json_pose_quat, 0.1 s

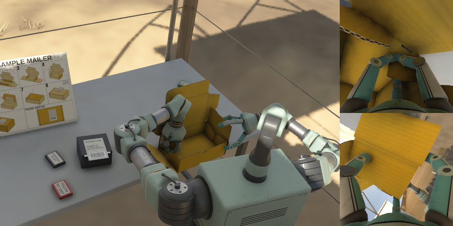R 514 -206 110, 18 92 -36, -97 21 6, 125, tips 0 -70 147, 62 37 146, -61 35 146. L 545 -2 17, 3 0 -100, 22 98 0, 0, tips 0 6 145, 4 -2 145, -10 -2 145. Base. Camera -678 631 1291, 71 -35 -62, -35 -93 12
{"right": {"position": [0.514, -0.206, 0.110], "rotation": [0.424, -0.502, 0.654, 0.375], "gripper": 0.125, "thumb": [0.000, -0.070, 0.147], "index": [0.062, 0.037, 0.146], "middle": [-0.061, 0.035, 0.146]}, "left": {"position": [0.545, -0.002, 0.017], "rotation": [0.015, 0.110, 0.994, 0.001], "gripper": 0.000, "thumb": [0.000, 0.006, 0.145], "index": [0.004, -0.002, 0.145], "middle": [-0.010, -0.002, 0.145]}, "base": [0.000, 0.000, 0.000]}

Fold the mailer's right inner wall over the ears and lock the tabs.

{"right": {"position": [0.511, -0.197, 0.106], "rotation": [0.401, -0.549, 0.650, 0.339], "gripper": 0.123, "thumb": [0.000, -0.069, 0.146], "index": [0.060, 0.033, 0.147], "middle": [-0.061, 0.035, 0.147]}, "left": {"position": [0.543, 0.000, 0.002], "rotation": [0.003, 0.112, 0.994, 0.002], "gripper": 0.020, "thumb": [0.000, -0.013, 0.133], "index": [-0.020, 0.012, 0.125], "middle": [0.017, 0.010, 0.127]}}
